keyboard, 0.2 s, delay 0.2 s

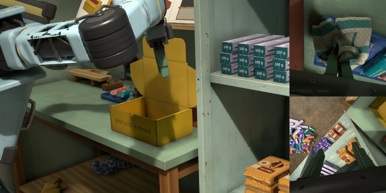R 35 237 1118, 17 99 0, -9 1 100, 60. L -38 464 1750, 24 94 25, -73 1 68, 5. Base. Camera 521, -2 26 96, 100 6 0

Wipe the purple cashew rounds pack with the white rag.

L> a14 f1 w13 x2
